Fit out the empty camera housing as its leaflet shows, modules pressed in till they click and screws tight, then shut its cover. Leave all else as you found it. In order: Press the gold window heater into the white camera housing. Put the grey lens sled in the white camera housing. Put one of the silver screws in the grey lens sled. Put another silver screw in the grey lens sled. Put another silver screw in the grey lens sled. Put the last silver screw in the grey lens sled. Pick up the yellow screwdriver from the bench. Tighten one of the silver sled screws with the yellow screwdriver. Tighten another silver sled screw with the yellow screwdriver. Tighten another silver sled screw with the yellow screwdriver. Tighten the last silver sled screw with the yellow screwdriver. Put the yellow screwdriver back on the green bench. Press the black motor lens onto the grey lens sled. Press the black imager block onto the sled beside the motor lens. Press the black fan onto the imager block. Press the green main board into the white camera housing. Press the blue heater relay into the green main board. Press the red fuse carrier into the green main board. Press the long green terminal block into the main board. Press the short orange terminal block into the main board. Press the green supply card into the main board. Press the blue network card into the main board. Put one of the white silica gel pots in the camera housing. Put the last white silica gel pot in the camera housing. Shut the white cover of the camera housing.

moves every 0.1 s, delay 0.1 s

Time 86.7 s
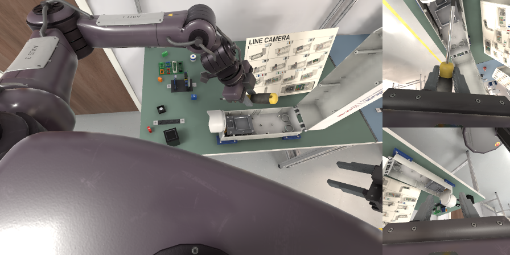C566 R595615268461583539438508422050e607526170 L549616325562578495534479592026e432559329 E520566

R471478549512485505500
R471478549512485505500
R471478548513485505500
R471478548513485505500
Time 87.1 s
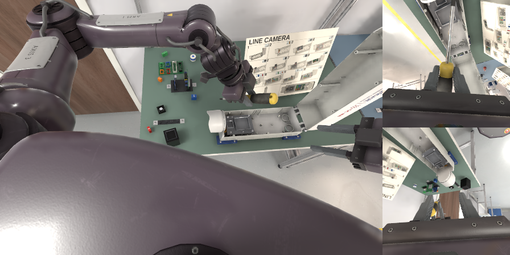C566 R582605290445572542458519411050e619537183 L549616325562578495534479592026e432559329 E520566

R472479547512485505500
R472485541510487505500
R472492534508490503500
R477501522505495501500
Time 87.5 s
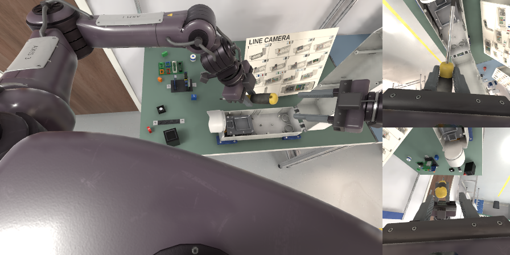C566 R570598310431560539475531408050e626551203 L549616324562578495534479592026e431559329 E520566

R483507510
R491506502
hold
R499499499500500500500
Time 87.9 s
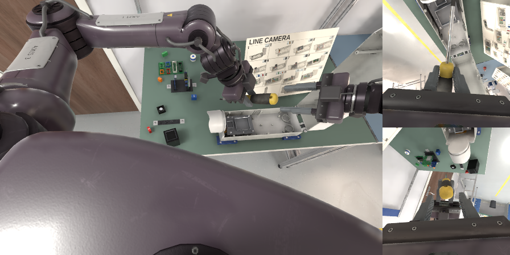C566 R565600315429559539478534409050e627557212 L549616324562578495534479592026e432559329 E520566

hold
hold
hold
R497499498 L497499499
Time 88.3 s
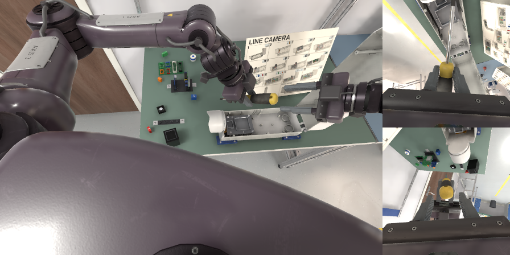C566 R565600315429559539478534409050e627557212 L549616324562578495534479592026e432559329 E520566

R496498498
hold
hold
R499500499
hold
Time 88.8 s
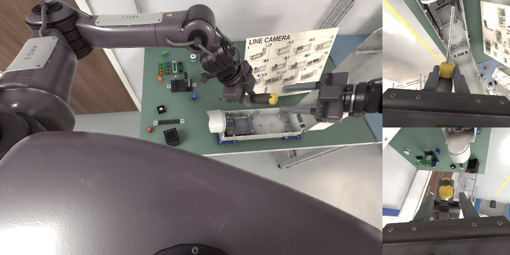C566 R564599315429559539478534409050e627557212 L549616324562578495534479592026e431559329 E520566

R496502500e501499506
R490506503
R485510506
R482513508
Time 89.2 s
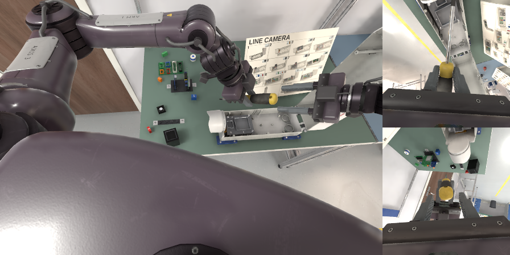C566 R563601316429559539478534409050e627557213 L549616324562578495534479592026e431559329 E520566

R482513509
R482514509
R483513507
R485511505
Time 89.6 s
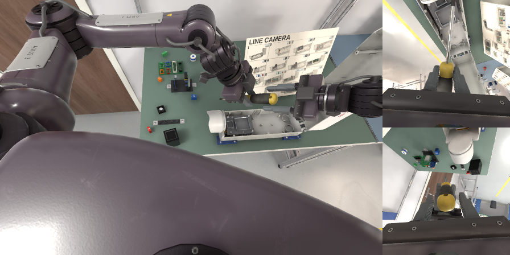C566 R555607320429559539478534409050e627562220 L549616324562578495534479592026e431559329 E520566

R490506504501501500460
R495502501501500500460
R498500499500500500460
hold
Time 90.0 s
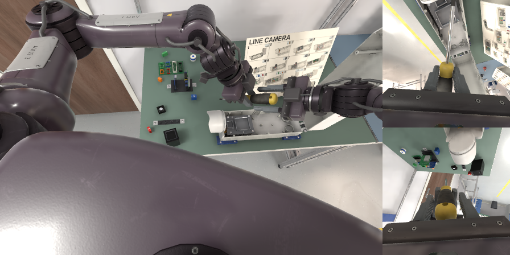C566 R551611322429559539478534409050e626564223 L549616324562578495534479592026e431559329 E520566

R499499499500500500462
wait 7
R499499498
hold
hold
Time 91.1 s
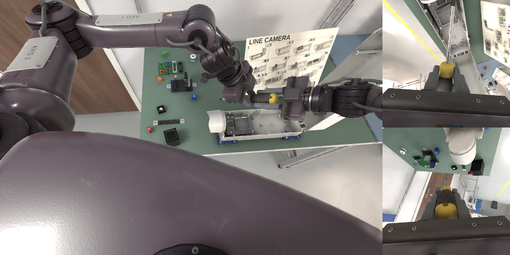C566 R551611322429559540477534409031e626564223 L549616324562578495534479592026e431559329 E520566

L498499500500500500517
hold
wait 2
R499499499
hold
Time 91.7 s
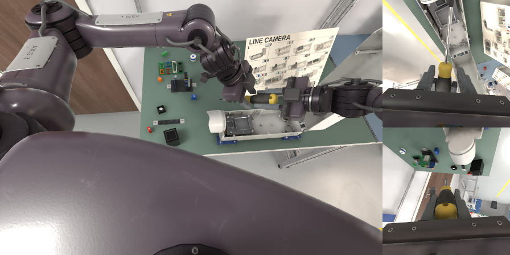C566 R551611322429559539477534409031e626564223 L549616324562578495534479592043e431559329 E520566

hold
R499499499
L499500499
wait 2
R496499501505488496500 L491490499
R493499503511475492500 L483480500
R491499505513469491500 L474473501
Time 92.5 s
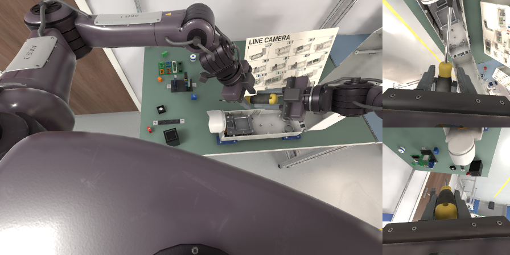C566 R551611322428559536485537408031e625564225 L548614324562579495534479592043e430559329 E520566

R492500505513468491500 L464473499500501501500
R492500504514468491500 L453486495501502504500
R493500503515468490500 L444502489501504506500
R494500503514467490500e482478545 L441511486502505507500
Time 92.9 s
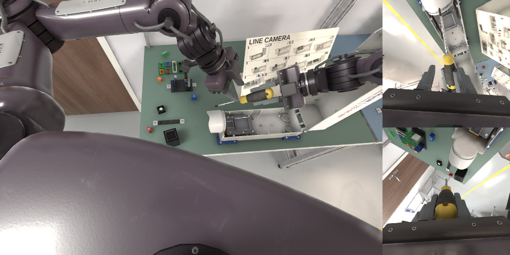C566 R548611324424564512534554423031e622563243 L533605324560580495536479591043e417553324 E520566

R495501504514467490500e480468544 L440513486502505507500
R496501505514468490500e478458540 L440514486502505507500
R497501504514468491500e476457536 L440514486502505507500
R499501504514468491500e471460532 L440514486502504507500
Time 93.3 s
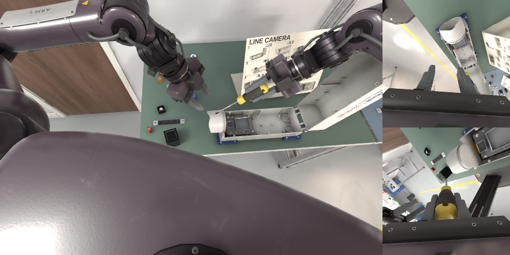C566 R546612326435575490572558463031e615549261 L507610318551586494544480587043e398551312 E520566

R499501504514468490500 L441513487502504507500
R500501504514468490500 L442513486501505507500
R501501504514467491500 L442513486502505507500
R501501503514467491500 L442513486502505507500
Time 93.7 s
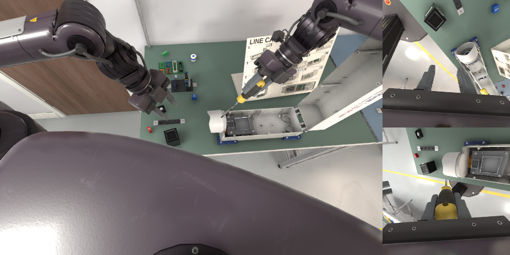C566 R546612329455587480586548516031e603534273 L480616313541591493552483584043e382548292 E520566

R501501504514468491500e477484512 L442513487502505508500
R501502505514468491500 L443512487502504508500e488490454
R501504506514468491500 L443512487502504507500e494492453
R499508508513469491500 L442513487502505507500
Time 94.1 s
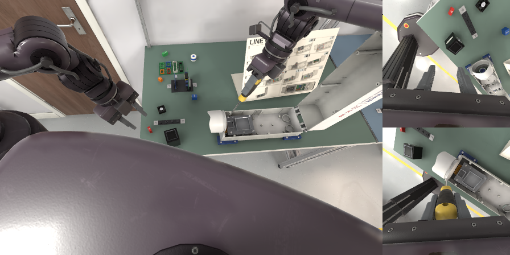C566 R547614332478596482571528565031e593526278 L454623308531595493560486579043e374543269 E520566

R497514510512471492500 L442513486502505507500
R496524513511475493500 L442512487502505507500
R495533513509480494500 L442512488502505508500
R497535509506488497500 L443512488502505508500e506488472
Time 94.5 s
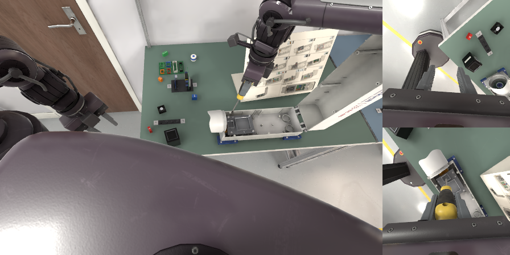C566 R546621338497600495537506593031e586523282 L428628303521598495566490574043e375536248 E520566

R499532503 L443512487503504507500e508491474
R501525499501499500500 L443511486503504507500e508490478
R501519497 L443511486502505507500e506490485
R500511498 L446511488502505507500e505492491
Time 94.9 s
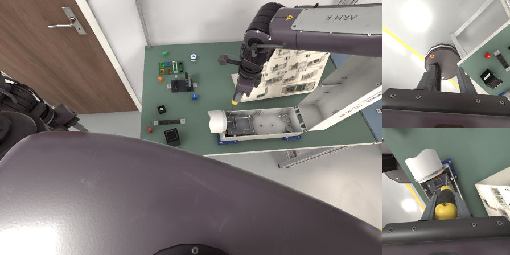C566 R545635340500600500526500597031e582530285 L402634297510599497572495569043e378531235 E520566

L452509490502504506500e503495494
L464507492502503505500
L477504494
L490501496
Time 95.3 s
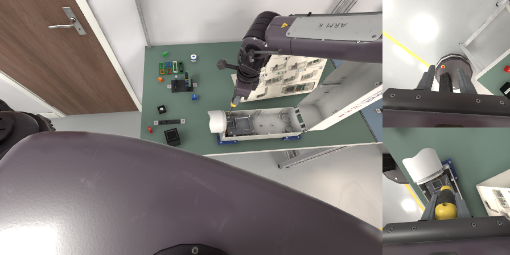C566 R544638340500600500526500597031e582532286 L381639294501600499577499564043e380529232 E520566

L498499498500500501500
hold
hold
hold
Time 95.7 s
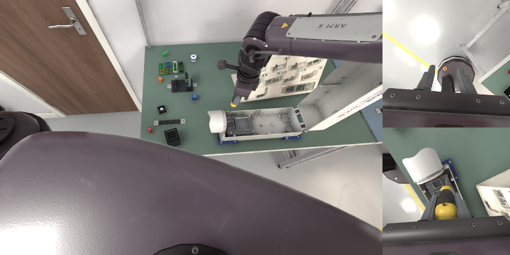C566 R545638340500600500526500597031e582532286 L378640293500600499577500564043e380528231 E520566

hold
R501499498 L502499498
R502498498 L503499498
hold
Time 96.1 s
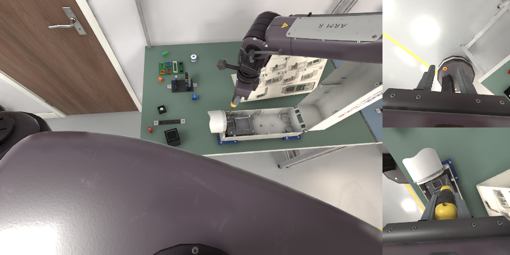C566 R545638340500600500526500597031e582532286 L378640293500600499577500564043e381528231 E520566

hold
hold
R501502499
R502505499500501500500
R502506499500504500500
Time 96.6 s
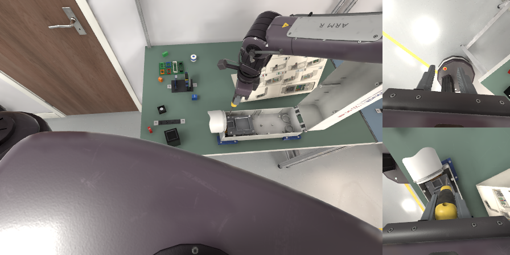C566 R545639340500600500526500597031e582532286 L378640293500600499577500564043e380528231 E520566

R501505498500511500500
R501503498500528500500
R501501498501545500500
R500501498501552500500
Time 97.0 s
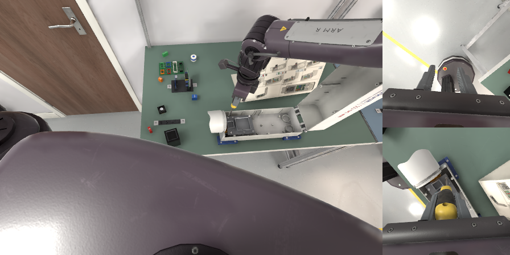C566 R545641340501600500547500588031e583535286 L378640293500600499577500564043e380528231 E520566

R500501499500554501500
R501501499500554501500
R501502499501554500500
R501501499501554500500e502511499 Le499502502
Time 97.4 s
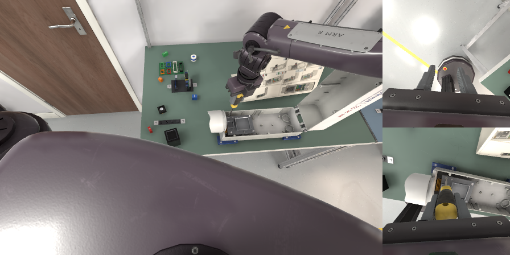C566 R545641340500600499597500526031e586542286 L378640293500600499577500564043e380528232 E520566

R501501499501554500500e499504500 L501499498e500502501
R501501499501553499500e498501501
R501501499500553499500e498501502
R502501500500554499500e497501502
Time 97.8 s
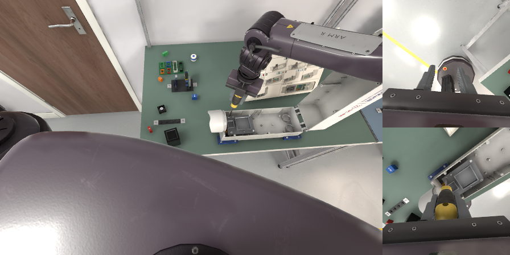C566 R545640340500600500584500446031e587544286 L378639293500600499577500564043e381528231 E520566

R502501499500554499500e497502501
R502502499500554499500e498501502
R502502498500554499500e497499502
R502502498500554499500e498501502
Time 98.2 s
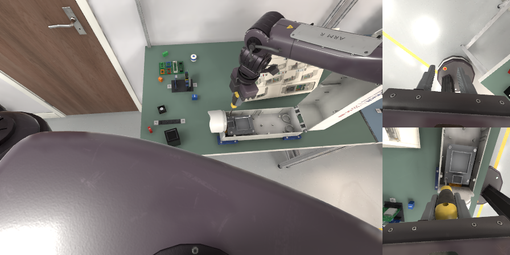C566 R545641340499600500517500401031e587545285 L378639293500600499577500564043e381528231 E520566

R502502498500554499500e497501501
R502502498499554499500e496502502
R502502498499553499500e495502502
R502502498499553499500e496501502 Le499501502
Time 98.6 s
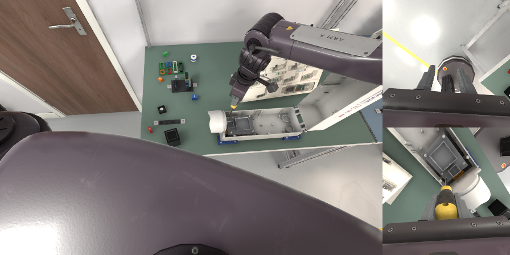C566 R545641341499600500438500422031e587545286 L378639293500600499577500564043e381528232 E520566

R502503497499554500500e497502501
R502503497499554500500e497501501
R502503497499550500500
R501503497499530500500
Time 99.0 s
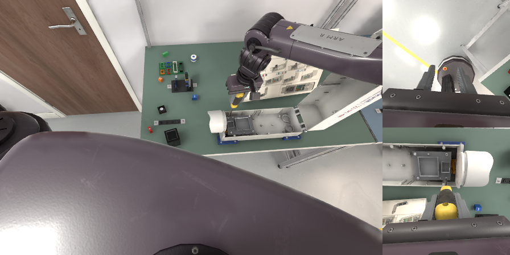C566 R545641341500600501400500493031e587545286 L378640293500600499577500564043e381528232 E520566

R501503497499510500500
hold
hold
R501499498499497500500e497495503
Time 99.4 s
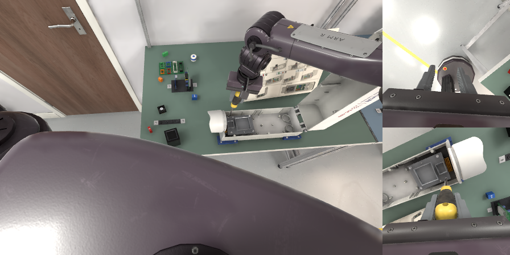C566 R545641341500600500402500520031e588547285 L378639293500600499577500564043e381528231 E520566

R501495498499490500500
R500495498500472500500
R499497498500454500500
R499498498500447500500e491484503
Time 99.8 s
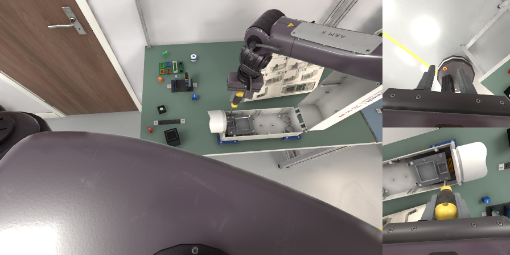C566 R545640341500600500400500499031e587544285 L378639293500600499577500564043e380528231 E520566

R500498498501445500500
R500498498500445500500
R500499498500446500500
R501499498500445500500e491484501
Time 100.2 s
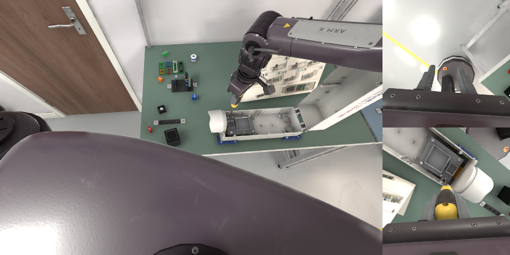C566 R545639341500600500434500425031e584537286 L378639293500600499577500564043e381528231 E520566

R501499498500445500500
R501499498501446500500
R501499497501446500500e497495500
R501499497500445500500e497499501
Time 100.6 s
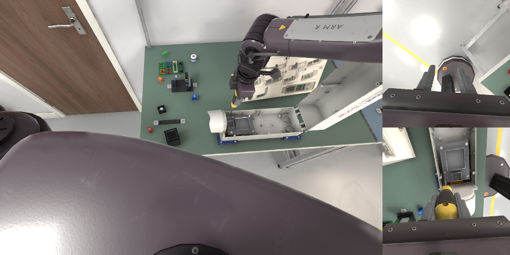C566 R545640340500600500512500401031e581531286 L378639293500600499577500564043e381528231 E520566

R502500498500445500500e498501501
R502499499500446501500e500503501
R501499498500446500500e499502501
R501499498500445500500e498501501
